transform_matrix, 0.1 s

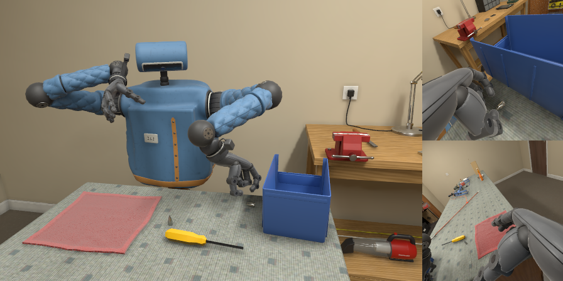R 385 -12 256, 32 77 -54, 88 -46 -14, 96, tips 17 -13 122, 29 106 123, 6 107 125, -18 107 121. L 526 402 38, 25 23 -94, 84 -54 9, 14, tips 17 -26 108, 26 -68 109, 6 -44 75, -13 -40 67. Camera 1292 489 452, -92 -22 -31, -22 97 -3
right matrix: 0.360 0.876 0.322 0.385 0.432 -0.462 0.775 -0.012 0.827 -0.140 -0.545 0.256; gripper: 0.096; thumb: 0.017 -0.013 0.122; index: 0.029 0.106 0.123; middle: 0.006 0.107 0.125; ring: -0.018 0.107 0.121
left matrix: 0.483 0.839 0.249 0.526 0.812 -0.536 0.232 0.402 0.329 0.090 -0.940 0.038; gripper: 0.014; thumb: 0.017 -0.026 0.108; index: 0.026 -0.068 0.109; middle: 0.006 -0.044 0.075; ring: -0.013 -0.040 0.067

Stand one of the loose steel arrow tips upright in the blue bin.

right matrix: 0.359 0.876 0.322 0.385 0.432 -0.462 0.775 -0.012 0.828 -0.139 -0.544 0.256
left matrix: 0.340 0.910 0.238 0.526 0.868 -0.401 0.292 0.406 0.362 0.107 -0.926 0.037; gripper: 0.013; index: 0.025 -0.067 0.109; middle: 0.006 -0.044 0.074; ring: -0.013 -0.040 0.066
